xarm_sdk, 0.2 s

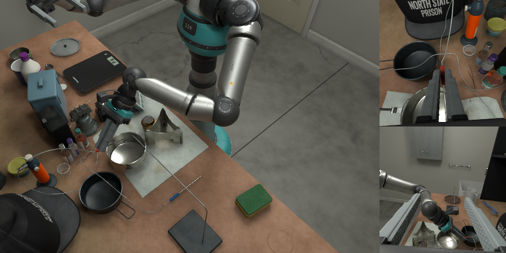R 442 -82 412, -12 99 -7, 99 12 -2, 80. L 537 118 110, 72 11 -68, 14 -99 -2, 8. Camera 695 681 878, -42 -46 -79, -75 66 1
right.set_servo_cartesian([441.8, -82.3, 412.3, -162.8, -85.9, 79.9])
right.set_gripper_position(850)
left.set_servo_cartesian([537.4, 118.2, 110.2, -178.5, -46.9, 6.9])
left.set_gripper_position(84)

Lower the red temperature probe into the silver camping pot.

right.set_servo_cartesian([441.7, -82.2, 412.3, -162.8, -85.9, 79.9])
left.set_servo_cartesian([529.3, 128.3, 94.7, -179.1, -50.4, 11.3])
left.set_gripper_position(5)
